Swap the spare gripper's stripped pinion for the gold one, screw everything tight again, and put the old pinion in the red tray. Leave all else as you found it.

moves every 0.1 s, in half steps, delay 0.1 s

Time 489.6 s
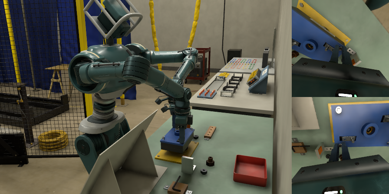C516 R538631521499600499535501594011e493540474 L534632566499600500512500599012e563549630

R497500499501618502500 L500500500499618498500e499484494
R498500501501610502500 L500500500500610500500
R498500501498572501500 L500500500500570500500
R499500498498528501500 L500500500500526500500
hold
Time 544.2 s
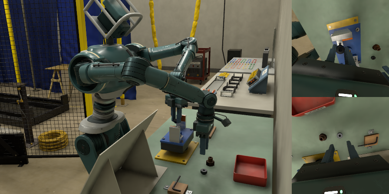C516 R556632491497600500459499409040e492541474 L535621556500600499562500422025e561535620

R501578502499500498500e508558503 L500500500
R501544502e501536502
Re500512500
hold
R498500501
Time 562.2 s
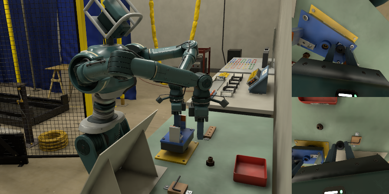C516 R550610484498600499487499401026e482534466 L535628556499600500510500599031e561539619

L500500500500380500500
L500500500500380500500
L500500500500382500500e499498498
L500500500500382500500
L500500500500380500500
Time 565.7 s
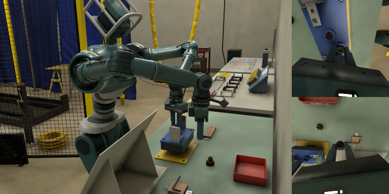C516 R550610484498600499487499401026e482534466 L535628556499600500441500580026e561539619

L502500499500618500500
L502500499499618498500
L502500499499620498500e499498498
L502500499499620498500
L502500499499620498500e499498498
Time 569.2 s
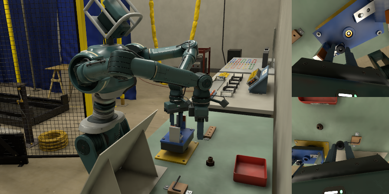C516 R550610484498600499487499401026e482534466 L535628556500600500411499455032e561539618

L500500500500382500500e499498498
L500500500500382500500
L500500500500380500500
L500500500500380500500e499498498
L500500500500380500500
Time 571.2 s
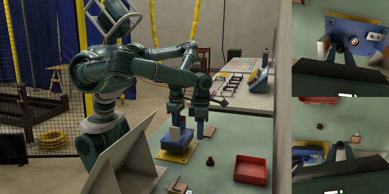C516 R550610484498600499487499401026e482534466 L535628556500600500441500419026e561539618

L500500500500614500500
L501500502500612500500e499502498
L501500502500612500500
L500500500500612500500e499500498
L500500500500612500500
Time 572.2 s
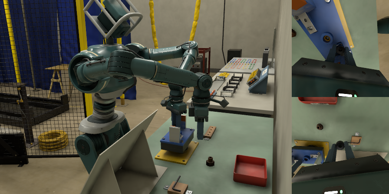C516 R550610484498600499487499401026e482534466 L535628556499600500462500592026e561540619

L500500500499612498500
L500500500499614498500e499496498
L502498499500614500500
L502498499500614500500
L500500500500616500500e500498500
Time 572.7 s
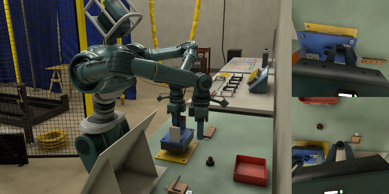C516 R550610484498600499487499401026e482534466 L535628556499600500561500579026e561539618

L498500501500606500500
L499500503500568500500
L501500502500528500500
hold
L500500500
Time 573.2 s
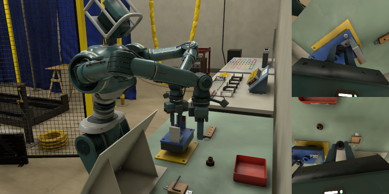C516 R550610484498600499487499401026e482534466 L535628556500600500596500529025e561540619

L500500500500504500500
L500500500500530500500
L500500500500552500500e499496498
L500500500500538500500
L500500500500516500500
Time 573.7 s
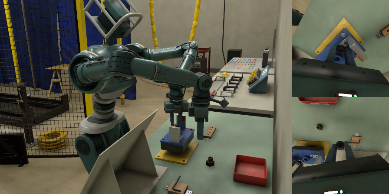C516 R550610484498600499487499401026e482534466 L535628556500600500600500507026e561539618

hold
hold
L500500500500504500510
L500500500500504500506
hold
hold
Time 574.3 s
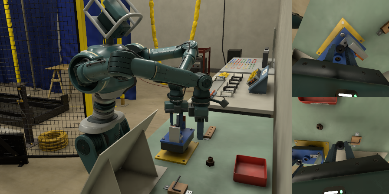C516 R550610484498600499487499401026e482534466 L535628556500600500600500504031e561539618

R495500518500492500500 L500482500
R486500546500480500500 L500450500
R477498579500468500500 L504424509500498500500
R469498605502458499500e514484516 L509412524500494500500e493448547
R467500619502452499500 L522430552500486500540e494456571
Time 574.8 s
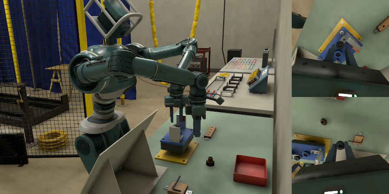C516 R547610494499600499501499400026e482533467 L536619557500600500600500504031e561534622

R466500622501452502500 L538466582500474500540e495482599
R467504619501452502500 L548494603500468500540e491500619
R467512615501454502500 L551502611501468502539e482508627
R474532587501464502500 L551500609501468502500e471514624
R488560541 L552502606500468500500e462520617
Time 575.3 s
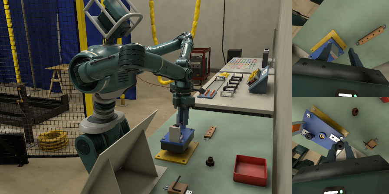C516 R538611526499600499545499410026e491530476 L546609579500600499597501526059e558529649

R497560508502496499500 L547502597502470499500e459522601
R499532498 L538500582502474499500e459522583
L526500556502482499500e471518556
L512500525e488506521
hold
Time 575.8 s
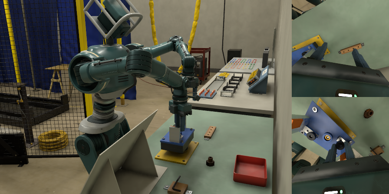C516 R537621531499600499551500414026e495535478 L557609601500600499587501549080e548535675

hold
hold
R502514499
R503526496
R503524496
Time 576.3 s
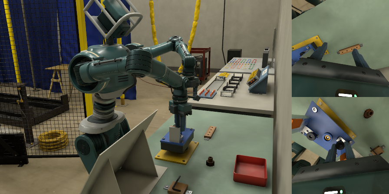C516 R537622531499600499551500414026e496535478 L557609603500600500587500550080e547535675

R502516499
R500514500
R500512500500508500500
R502510499500550500500
R502510499500596500500
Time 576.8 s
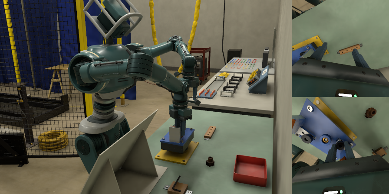C516 R537627531499600499550500413026e496538479 L557609603500600500587500550080e548535675

R502510499499616498500e503494505
R502510499499620498500e503492507
R503510496500622500500e503494505
R503510496500622500500e502492504
R502510495499620498500e503492507
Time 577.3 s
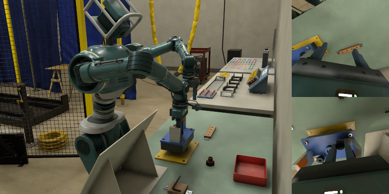C516 R537627531499600499463499407026e497536480 L557609603500600500587500550080e547535675

R502510495498620501500e503492507
R499510494498622501500
R499510494499622498500 L502500499
R499510494498620501500
R497510495498620501500e504488509
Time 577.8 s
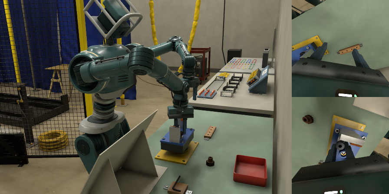C516 R537627531500600500400500505026e497533481 L557609603500600500587500550080e547535675

R497510495498622501500e502482510
R496510495498622501500e504484514
R496510495499620503500e504486514
R494510496501620502500
R494510496498622501500e504502505
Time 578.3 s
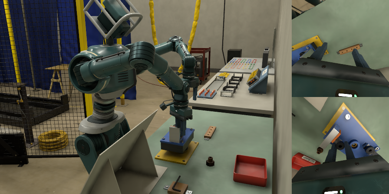C516 R538627531500600500461500592026e498529484 L557609603500600500587500550080e547535675

R495510498499622503500e501506497
R495510498501620502500
R493510499501620502500e502506499
R494510501501620502500e501508497
R496510500501622502500e506502508
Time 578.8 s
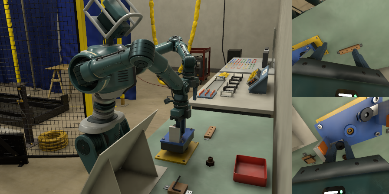C516 R538627530500600499566501575026e498528485 L557609603500600500587500550080e547535675

R496510502501622502500
R496510502501612502500
R497504504500570500500
R497500504500526500500
R499498503
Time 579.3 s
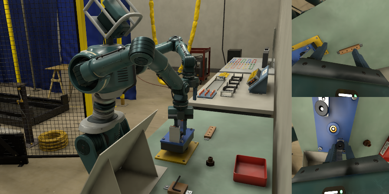C516 R537627530499600499599500488026e498525487 L557609603500600500587500550080e547535675

hold
hold
R500504500
R500508500500492500500
R498508501500452500500
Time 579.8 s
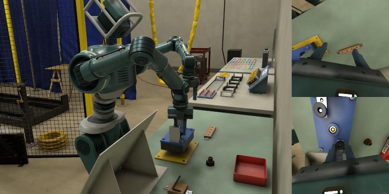C516 R537627530499600499599501487026e498525487 L557609603500600500587500550080e547535675

R498508501500406500500
R498508501501384502500
R498508501501380502500
R498508501500380500500e500518491
R496508500500380500500e502518495
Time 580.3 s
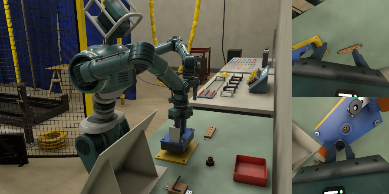C516 R538627531499600499571501570026e498529484 L557609603500600500587500550080e548535675

R496508500501378502500e501522493
R495508498499378503500e497518488
R495508498499380503500e498516490
R496508495501380502500e498518490
R496508495501380502500e498518490
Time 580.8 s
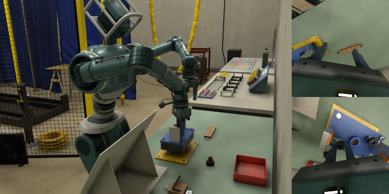C516 R538627531500600499468500595026e498533482 L557609603500600500587500550080e547535675

R496510495498380501500e498516492
R496510495498380501500e499516494
R497510495498380501500e499516494
R497510495498378501500e500516496
R499510494500378500500e497510493
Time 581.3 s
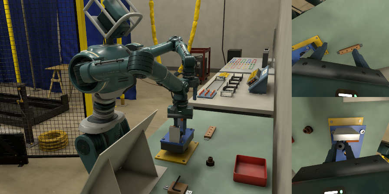C516 R537627531499600499401499512026e497536480 L557609603500600500587500550080e547535675

R499510494500380500500
R501510493498380501500
R502510495498380501500
R502510495500380500500
R503510496500380500500e498506496
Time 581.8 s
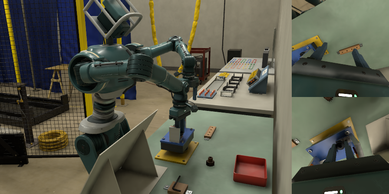C516 R537627531499600500446499416026e496539478 L557609603500600500587500550080e547535675

R503510496500380500500e503508501
R503510496500380500500e503512501
R502510499499396498500e503510501
R502510499497478499500e504506505
R503510501498568501500e505500506
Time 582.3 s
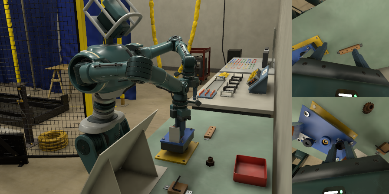C516 R537627530499600500540500408026e496540477 L557609603500600500587500550080e548535675

R502510499500610500500e505500506
R502510499500620500500e501498502
R504510498500620500500e502496504
R503510496500620500500
R503510496500622500500
